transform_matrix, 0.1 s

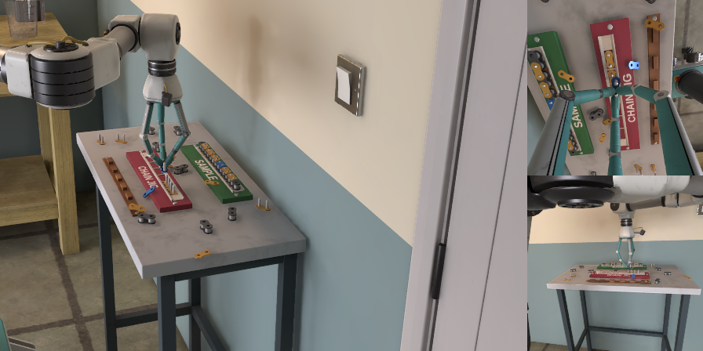R 504 -265 69, 0 0 -100, -75 66 0, 2, tips 0 -6 199, 7 4 199, -7 4 199. Base. Camera 13 -1834 756, 39 83 -40, 91 -41 3
matrix: -0.662 -0.749 -0.001 0.504 -0.749 0.662 -0.003 -0.265 0.003 -0.001 -1.000 0.069; gripper: 0.002; thumb: 0.000 -0.006 0.199; index: 0.007 0.004 0.199; middle: -0.007 0.004 0.199
base: 0.000 0.000 0.000

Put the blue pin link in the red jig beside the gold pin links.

matrix: -0.559 -0.829 -0.002 0.510 -0.829 0.559 -0.002 -0.233 0.003 0.001 -1.000 0.053; gripper: 0.000; thumb: 0.000 -0.003 0.198; index: 0.002 0.002 0.197; middle: -0.002 0.002 0.197
